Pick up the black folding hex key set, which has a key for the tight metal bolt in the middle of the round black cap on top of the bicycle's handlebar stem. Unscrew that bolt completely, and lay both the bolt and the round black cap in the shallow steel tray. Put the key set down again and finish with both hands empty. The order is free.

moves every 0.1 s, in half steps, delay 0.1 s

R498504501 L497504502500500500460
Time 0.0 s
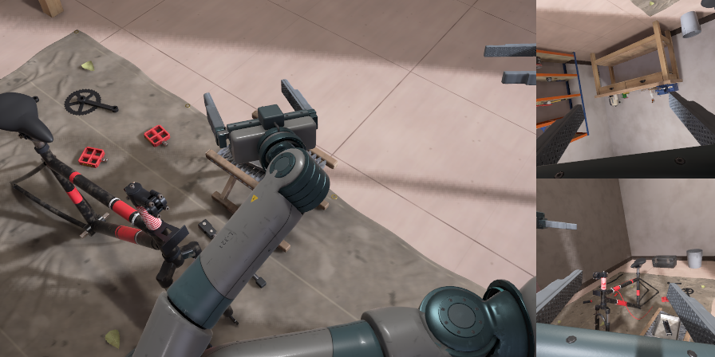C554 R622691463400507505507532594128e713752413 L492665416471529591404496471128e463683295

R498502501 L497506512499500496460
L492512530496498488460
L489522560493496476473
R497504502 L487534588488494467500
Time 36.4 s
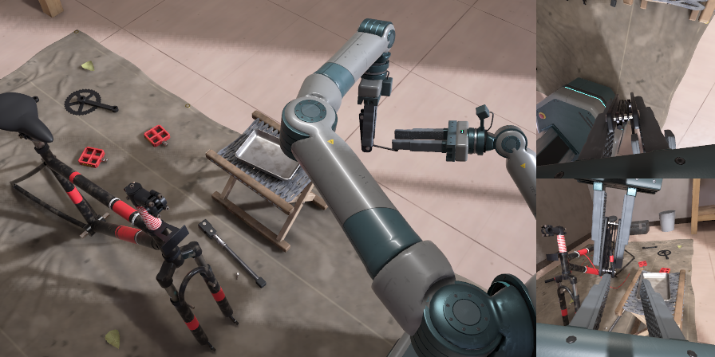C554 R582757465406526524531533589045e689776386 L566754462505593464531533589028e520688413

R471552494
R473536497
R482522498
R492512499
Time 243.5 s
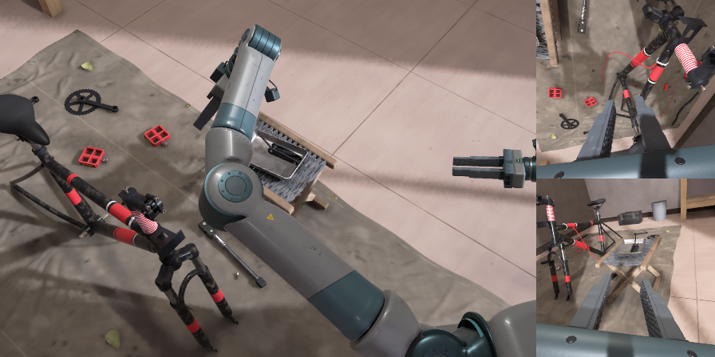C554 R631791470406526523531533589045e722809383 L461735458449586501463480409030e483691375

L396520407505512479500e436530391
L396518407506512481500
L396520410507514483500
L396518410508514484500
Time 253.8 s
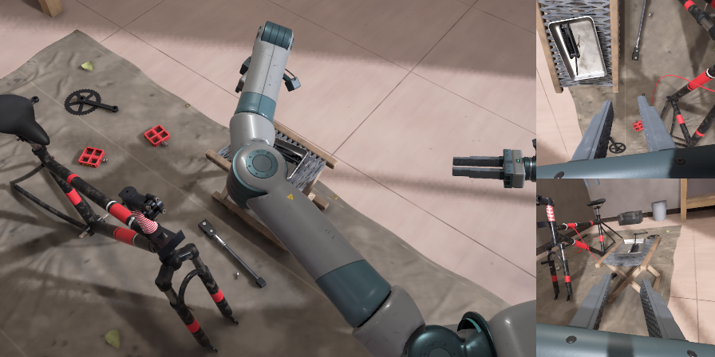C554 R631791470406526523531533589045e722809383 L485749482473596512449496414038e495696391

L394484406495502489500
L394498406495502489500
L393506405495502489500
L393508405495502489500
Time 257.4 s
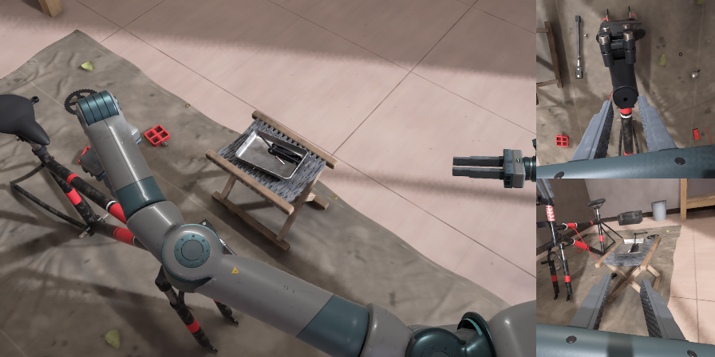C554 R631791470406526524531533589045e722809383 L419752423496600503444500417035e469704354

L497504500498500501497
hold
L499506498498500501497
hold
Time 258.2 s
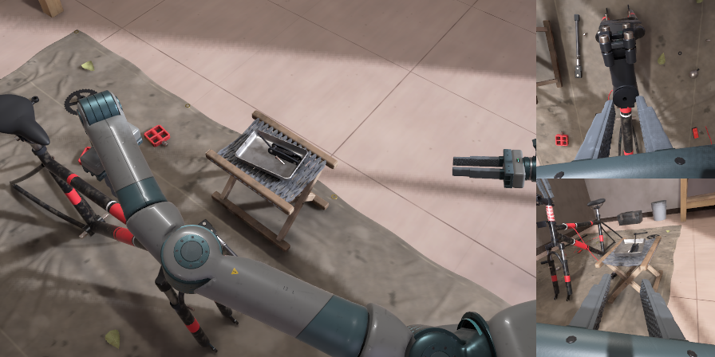C554 R631791470406526524531533589045e722809383 L419752423495600503444500417033e469704353

hold
L496498501e505488504
L494490502e508482511
L491478504
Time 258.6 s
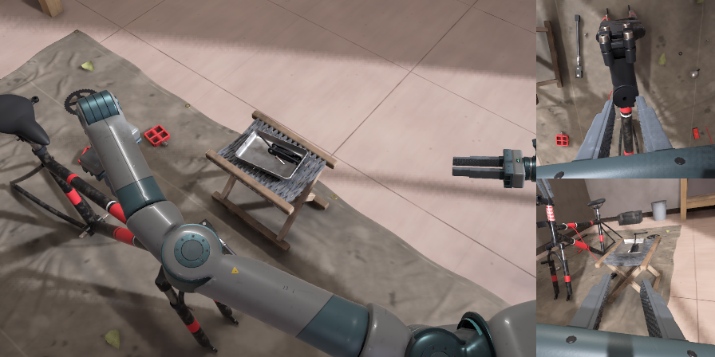C554 R631791470406526523531533589045e722809383 L419751423496600503443500417030e469704354

L488474504500498500497
L491480504
L495488503500500500497
hold
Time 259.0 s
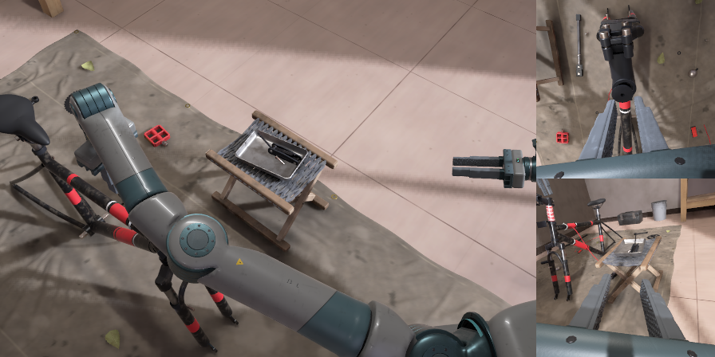C554 R631791470406526523531533589045e722809383 L417747423496600503444500417024e471701357

L498502504498500501497
hold
L498506501500500500497
L498506501
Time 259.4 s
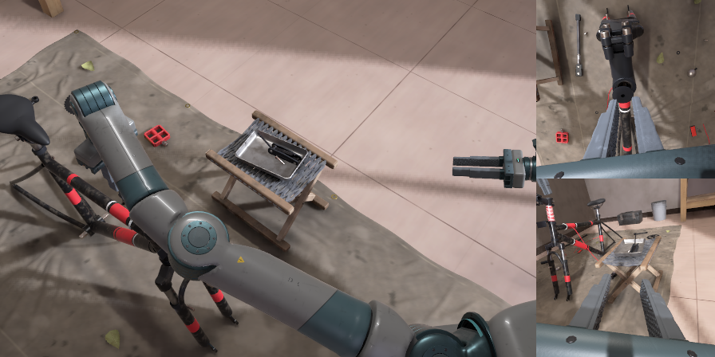C554 R631791470406526524531533589045e722809383 L417746424495600503444500417018e471700358

L498506501500500500497
hold
L498504501500500500497
L498504501
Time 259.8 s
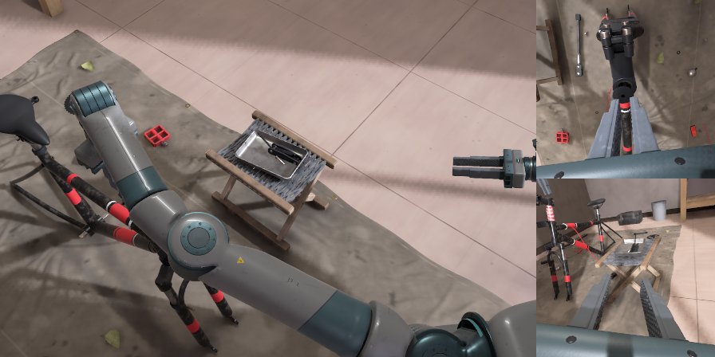C554 R631791470406526524531533589045e722809383 L418747424495600503444500417012e471700358

L498504501500500500497
hold
L498506501500500500497
hold
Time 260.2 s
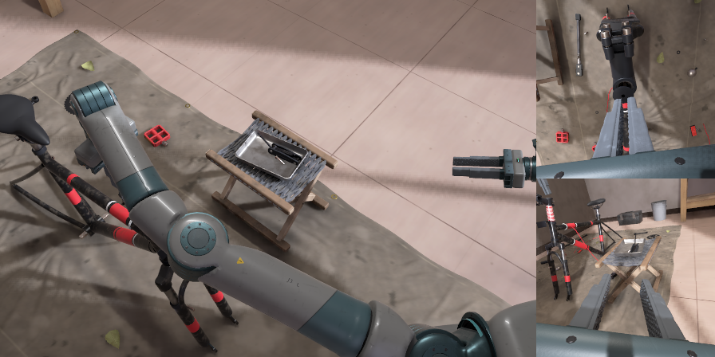C554 R631791470406526524531533589045e722809383 L418746424495600503444500417000e471700357

L498506501500500500540
L498504501500500500540
L498504501500500500537
hold
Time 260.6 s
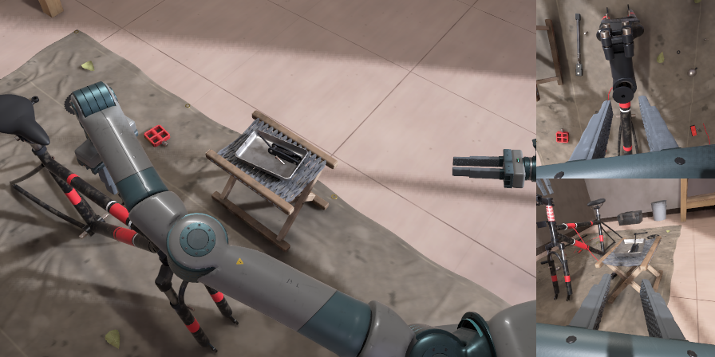C554 R631791470406526524531533589045e722809383 L418747424495600503444500417048e471701357

hold
hold
L496512505502510496497
L496518508504520495500
L495524511507528493497
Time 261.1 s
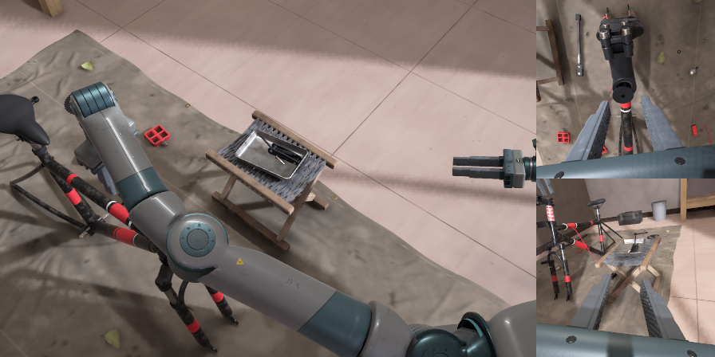C554 R631791470406526524531533589045e722809383 L417747424496600504442501418045e471701357

L497526512507530493497
L499524508507522495500
L501524504
L501520502502506499500
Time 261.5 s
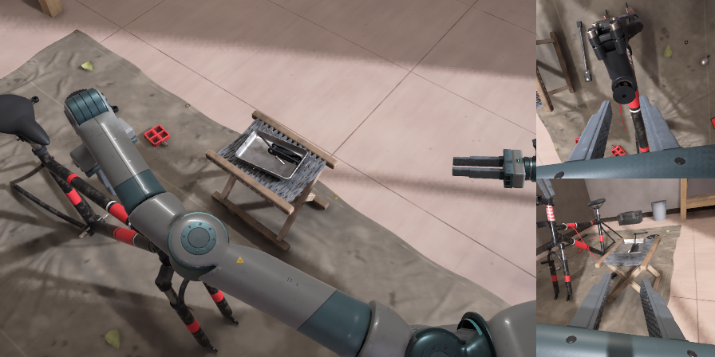C554 R631791470406526524531533589045e722809383 L417750425500600508431506428042e471702359

L500516500
L500512500
L500510500
hold
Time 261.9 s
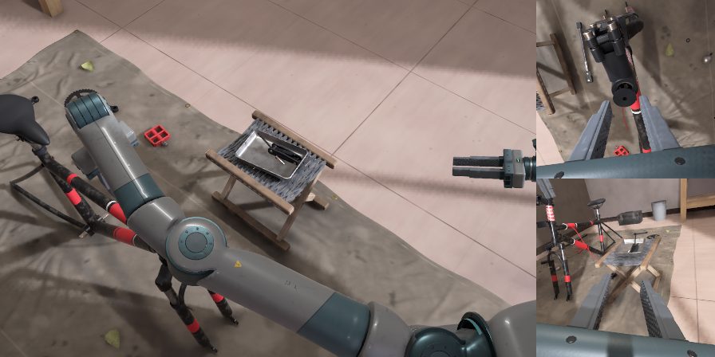C554 R631791470406526524531533589045e722809383 L418752425500600508430506429042e470704357

hold
hold
L498504501500500500497
hold
L498504501500500500497
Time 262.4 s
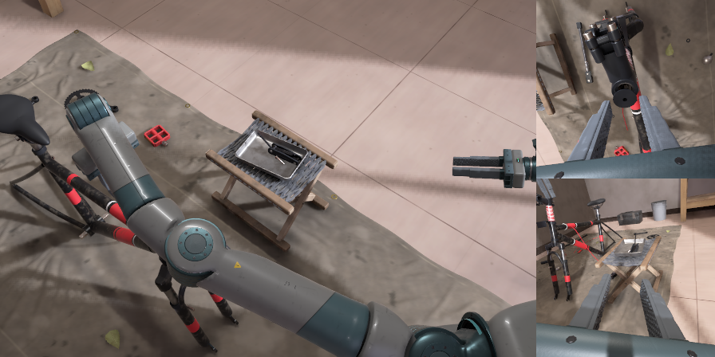C554 R631791470406526524531533589045e722809383 L418752425500600508430506429039e470704357

hold
L498506501500500500497
hold
L498506501500500500497
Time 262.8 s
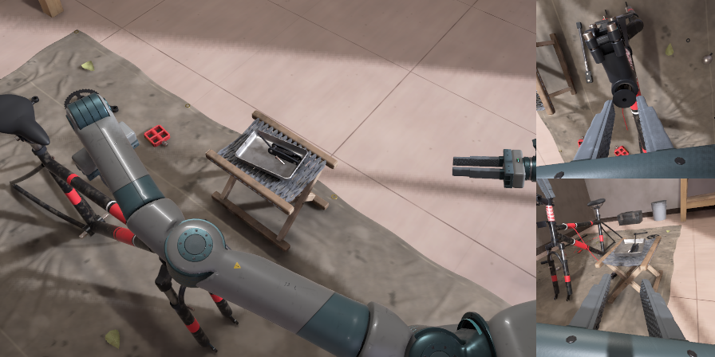C554 R631791470406526524531533589045e722809383 L418752425500600508430506429034e470704356

hold
L498504501499500498497
hold
hold
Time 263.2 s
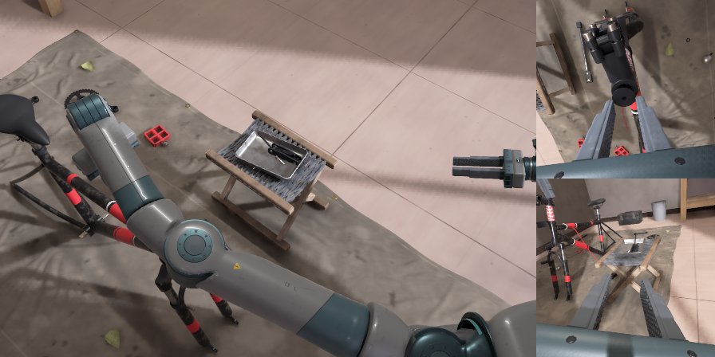C554 R631791470406526524531533589045e722809383 L418752425500600508430506429032e470704356

hold
hold
hold
L498506501500500500505
hold
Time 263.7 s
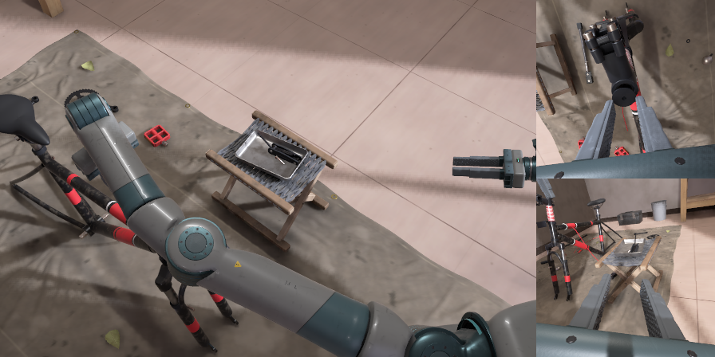C554 R631791470406526524531533589045e722809383 L418752425501600508430506429032e470704357

hold
L499504498
L502502496500500500497
hold
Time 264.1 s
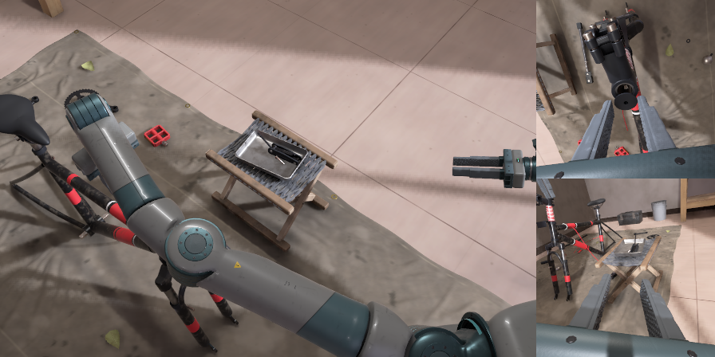C554 R631791470406526524531533589045e722809383 L418752425501600508430506429037e470704357

L503502498500500500497
hold
L498504501500500500497
L498504501
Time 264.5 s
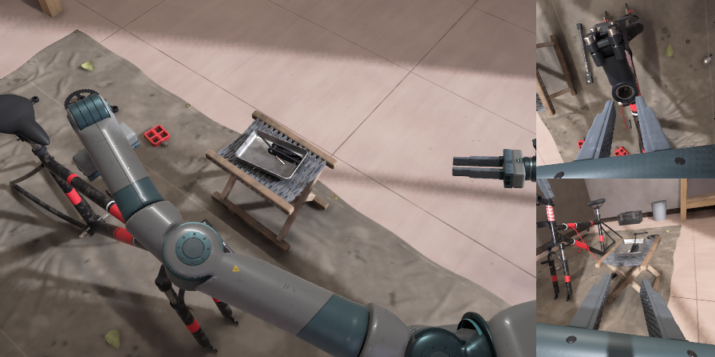C554 R631791470406526524531533589045e722809383 L418752424500600508430506429031e469704355

L498504501500500500497
hold
L498504501500500500497
hold
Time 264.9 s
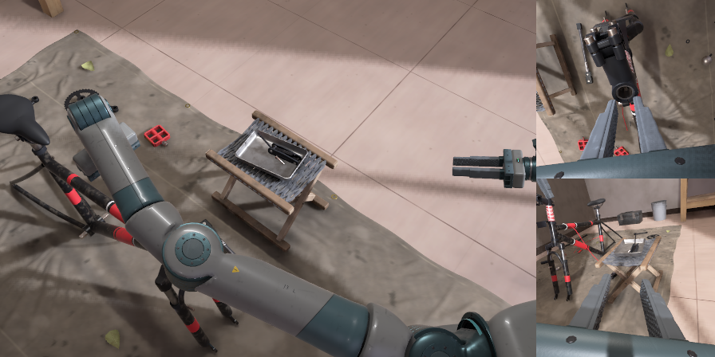C554 R631791470406526524531533589045e722809383 L418752424500600508430506429025e469704354

L498504501500500500497
hold
L498506501499500498497
hold
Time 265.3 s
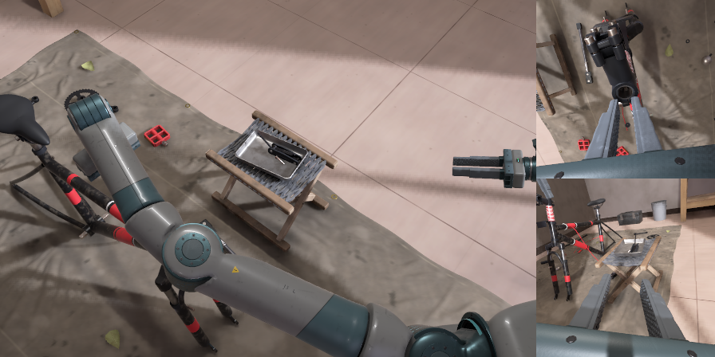C554 R631791470406526524531533589045e722809383 L418752424500600508430506429019e469704354

L498506501500500500497
hold
L498504501500500500497
hold
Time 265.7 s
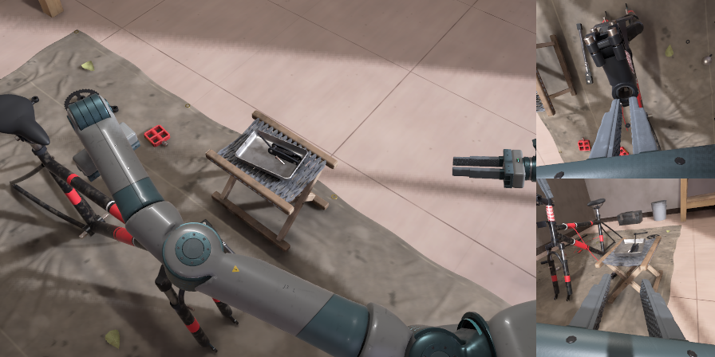C554 R631791470406526524531533589045e722809383 L418752424500600508430506429013e469704354

L498504504500500500497
hold
L498504501500500500497
hold
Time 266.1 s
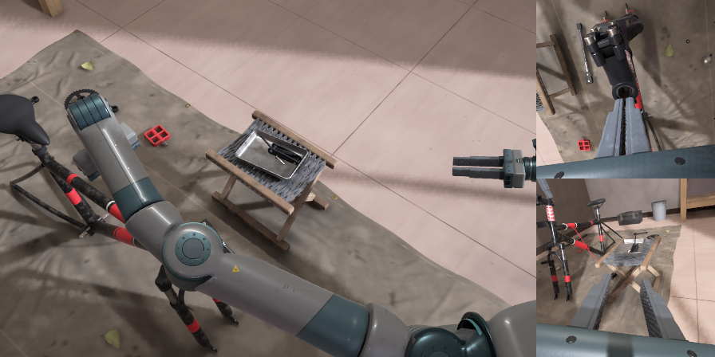C554 R631791470406526524531533589045e722809383 L418752424500600508430506429003e469704355

hold
hold
L496488501497486502500
L496468501493474505540
L498446501497468512500
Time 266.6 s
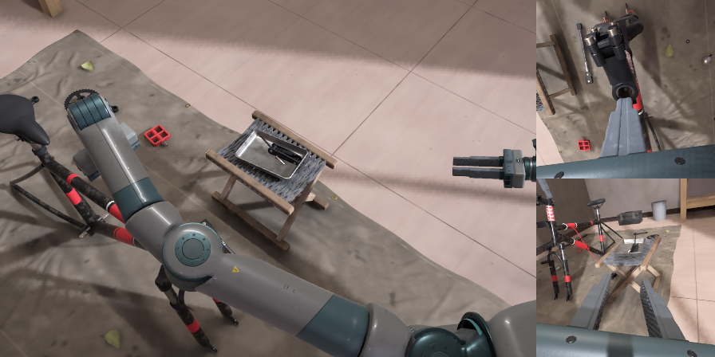C554 R631791470406526524531533589045e722809383 L418752424500600508431506428000e469704355

L508436504503470518500
L540450511507480520500e482484434
L576470520510490517500
L609488528510500515500
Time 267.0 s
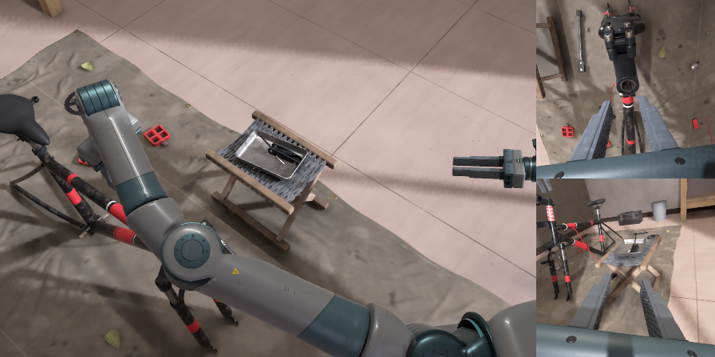C554 R631791470406526523531533589045e722809383 L420742425491599507443501418040e469700352

L628496531512504513500
L637498533512506513500
L639498533512506513500
L640500535514506512500
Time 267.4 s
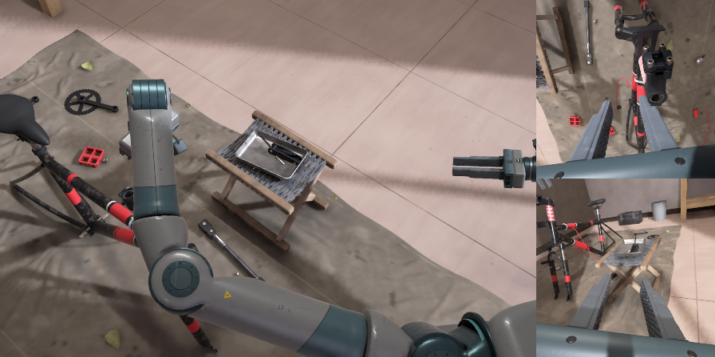C554 R631791470406526523531533589045e722809383 L438740429481597514443501418040e465703342

L640500535514506512500e500494497
L641510532514506512500e503490508
L640520530512506513500e507486520
L633542528512506513500
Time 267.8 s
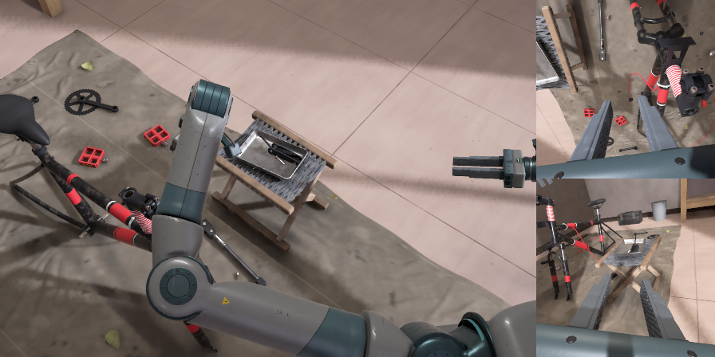C554 R631791470406526523531533589045e722809383 L461739434474594522440502420040e465703340

L623564525512506513500
L607590519512506513500
L588612513512506513500
L565628505512506513500
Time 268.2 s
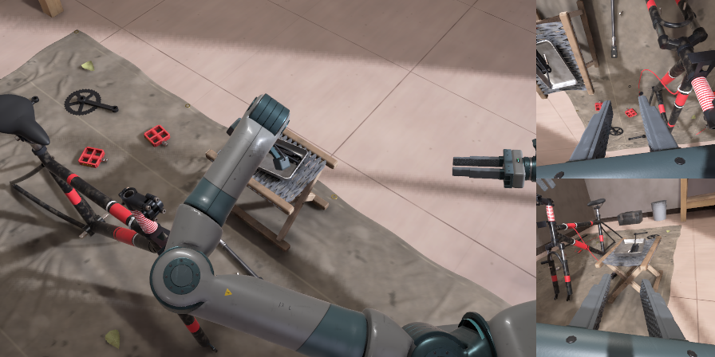C554 R631791470406526523531533589045e722809383 L481746437466589529438502422040e466703344

L544638500512506513500e498538511
L529644496512506513500e496536505
L521646495512506513500
L517646493512506513500
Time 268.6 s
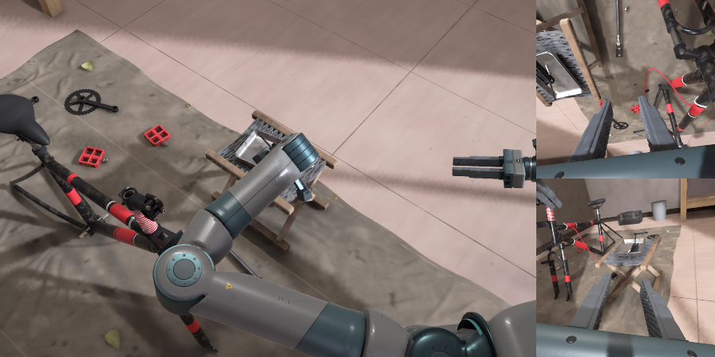C554 R631791470406526524531533589045e722809383 L490767438459584536436502423040e466709346

L517646493512506513500
L517646493512506513500
L517646493513506515500
L516646491513506515500
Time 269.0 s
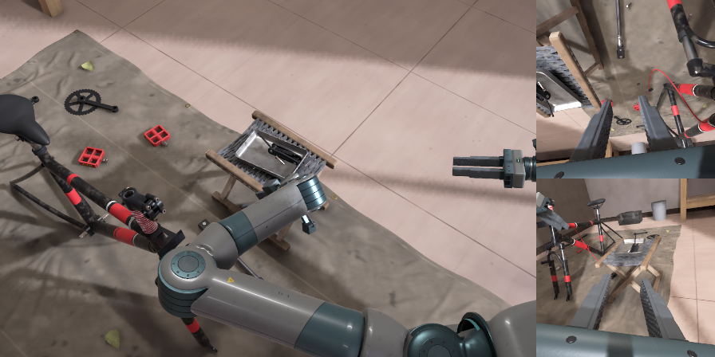C554 R631791470406526524531533589045e722809383 L493790437454578543434502425040e466717350

L516646491513506515500e519564550
L514648492513506515500e524566557
L513648493513506515500
L509648496513506515500
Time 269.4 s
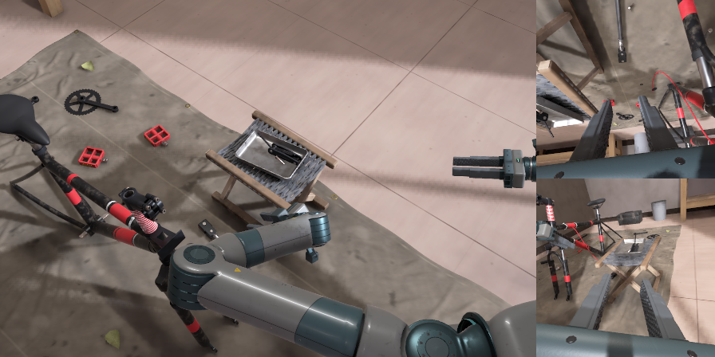C554 R631791470406526524531533589045e722809383 L495812436449570550431501427040e469728357

L508646497513506515500
L506646498513506515500e540608538
L503646498512506513500e544616527
L500648497511504512500e546612523
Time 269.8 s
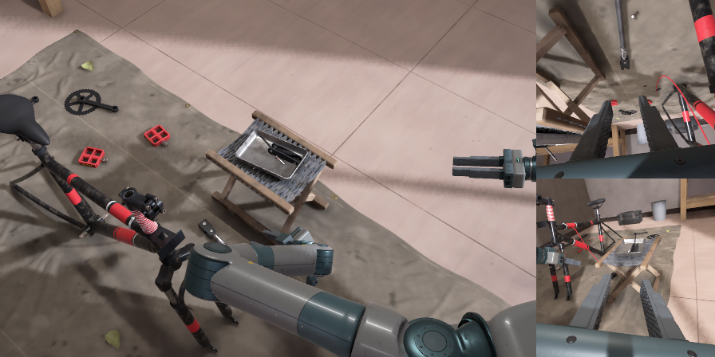C554 R631791470406526524531533589045e722809383 L496835435445561556429501430040e475742366

L498648497510504510500e552606524
L499648498
L497648500503502505500
L497638500
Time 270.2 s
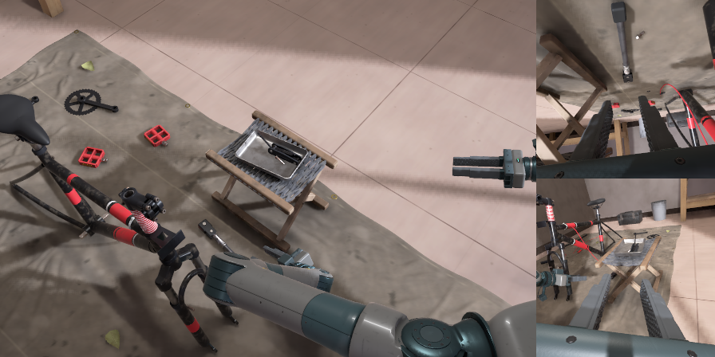C554 R631791470406526524531533589045e722809383 L496858435442554561428500431040e483760370

L498620497
L499592498
L499568498e527534507
L500544500
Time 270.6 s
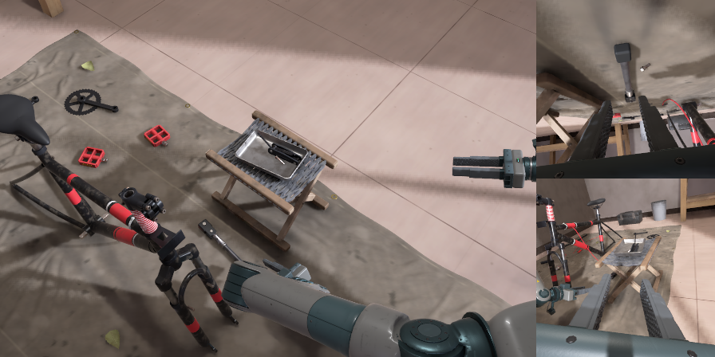C554 R631791470406526524531533589045e722809383 L496878435442553561427500431040e492774372

hold
hold
hold
hold
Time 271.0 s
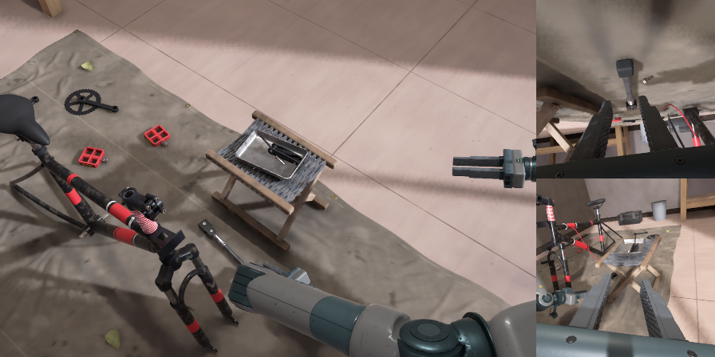C554 R631791470406526524531533589045e722809383 L496883435442553561427500431040e494777373

hold
hold
hold
L499504498
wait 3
L502516499
L500528497
L499542496503502500500
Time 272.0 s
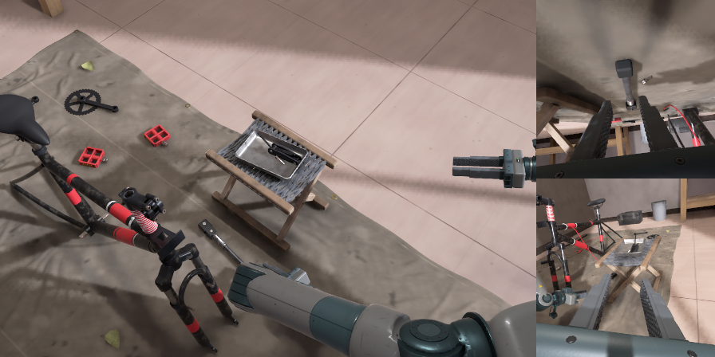C554 R631791470406526524531533589045e722809383 L496883434442553561427500431040e494777373

L499548496504502502500
L498554494504502502500
L499554496504502502500
L498544497
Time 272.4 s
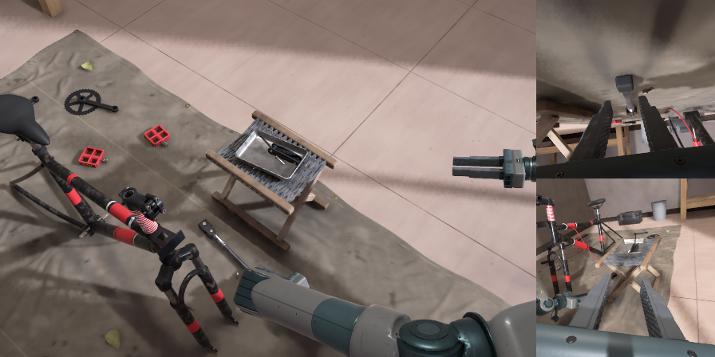C554 R631791470406526524531533589045e722809383 L496890434442552563427500432040e498782372

L500534497501500502500
hold
hold
L500506500
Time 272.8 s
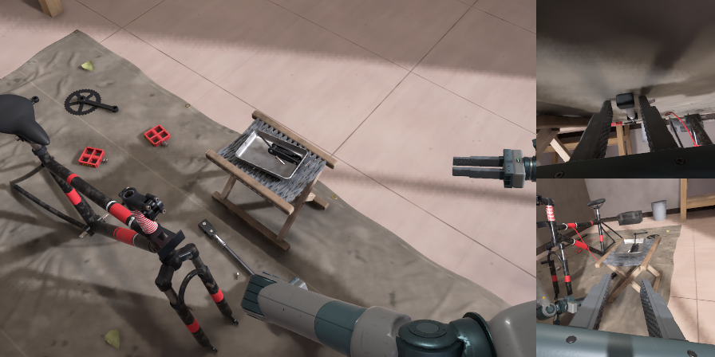C554 R631791470406526524531533589045e722809383 L495895433441550564427500432040e501787371

L500506500500500500460
hold
hold
hold
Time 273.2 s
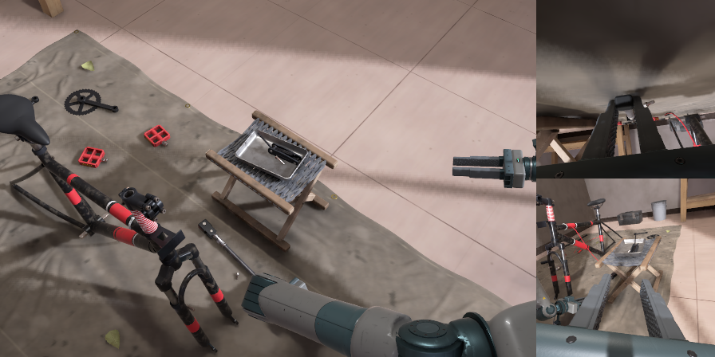C554 R631791470406526524531533589045e722809383 L495895433441550563427500432023e502787371

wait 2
L500502500
L500498500
L500496500
L500494500
hold
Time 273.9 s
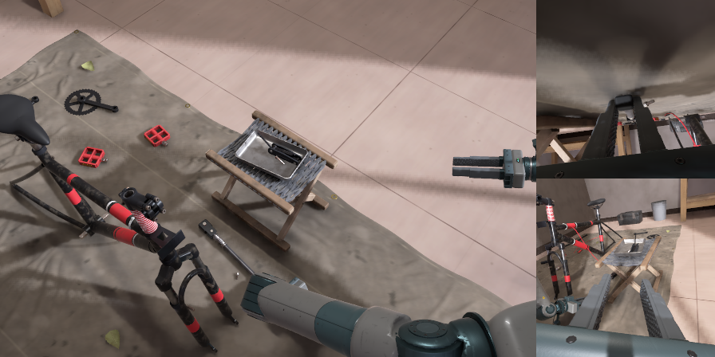C554 R631791470406526524531533589045e722809383 L496895433441551563427500432023e501787371

L498498501
hold
hold
hold
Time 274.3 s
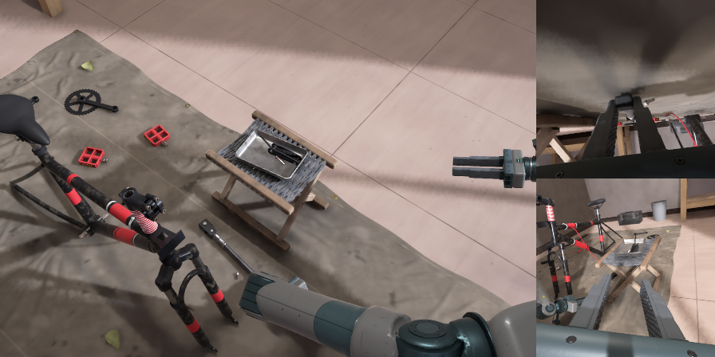C554 R631791470406526524531533589045e722809383 L496894433442551563427500432023e500786371

hold
L498496501
L498486504504500502500
L496474505505500504500e489480505
L493464507
L493456507506500505500
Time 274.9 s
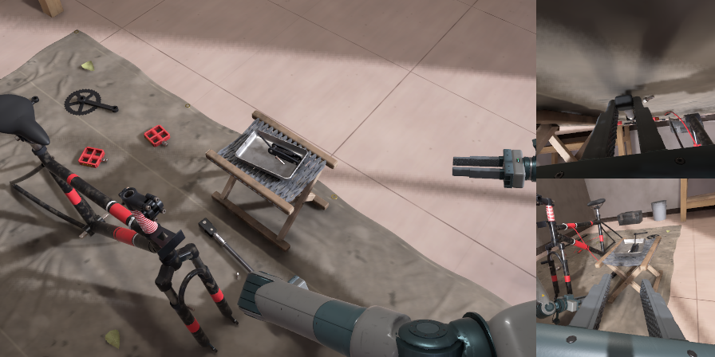C554 R631791470406526524531533589045e722809383 L495892433442551563427500432023e499784371

L493456507506500505500
L495462506
L495472506
hold
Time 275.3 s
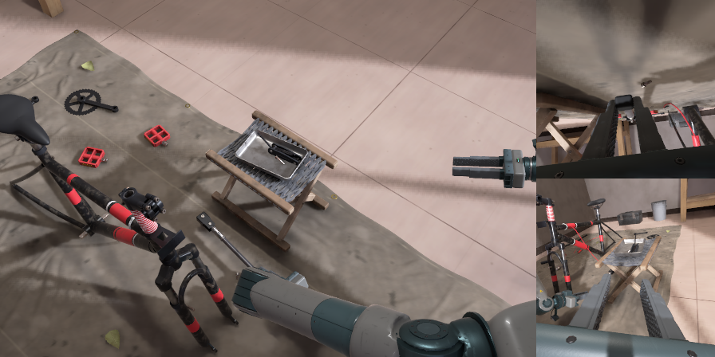C554 R631791470406526524531533589045e722809383 L494885434441549564427500432023e496780372

L497494502
L498500501503500505500
hold
L500502500
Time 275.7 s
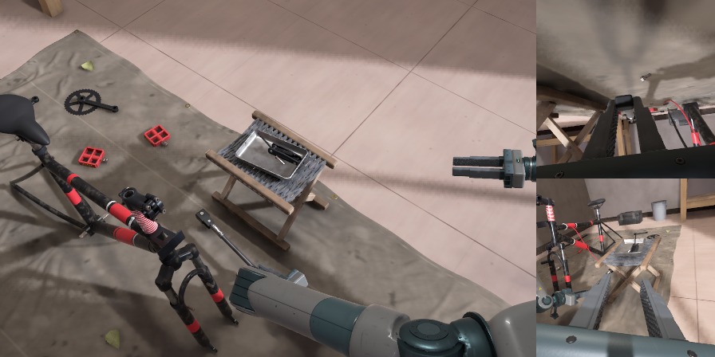C554 R631791470406526524531533589045e722809383 L494883435441548565427501432023e495779372

hold
L495502503500498500500
L484500509498496497500
L471498518495492493500
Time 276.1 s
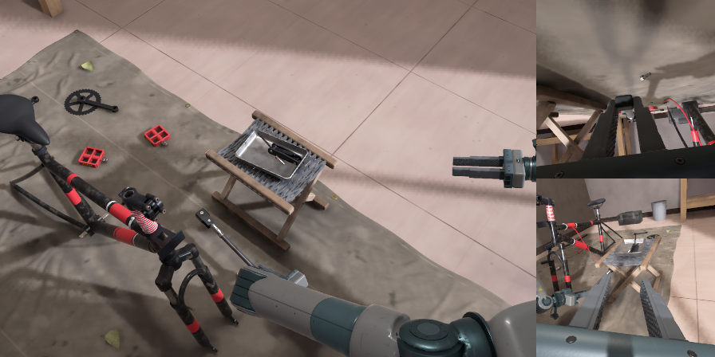C554 R631791470406526524531533589045e722809383 L494883435440548565427500432023e495779372

L457498526492490489500
L450498533489488488500
L447496536487488485500
L449496532488488487500
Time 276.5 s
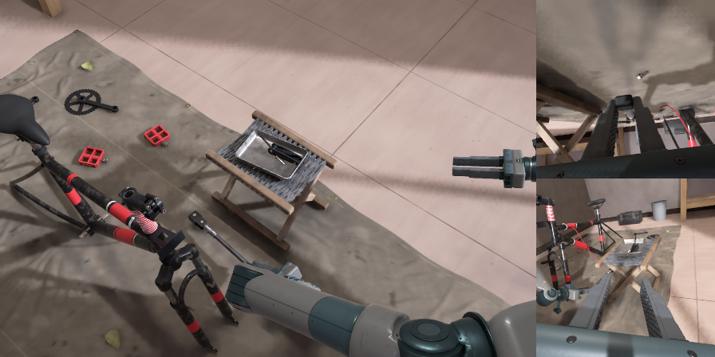C554 R631791470406526524531533589045e722809383 L488882438441555559430501428023e492775372

L458496527489490488500e485460513
L470498519493492493500e492470513
L479498515497494495500e495478511
L487500509499496498500e496488501
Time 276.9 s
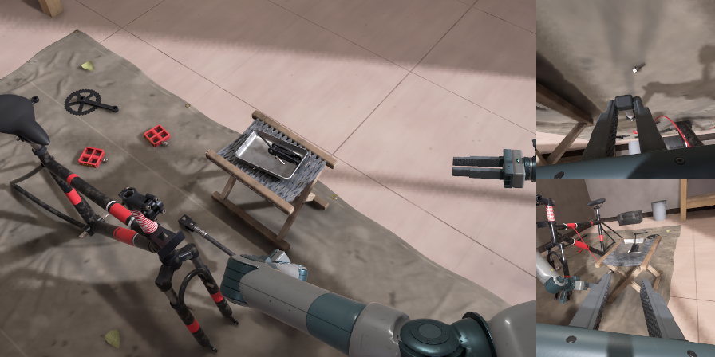C554 R631791470406526524531533589045e722809383 L481882443442564550435501424023e490769374

hold
hold
hold
hold
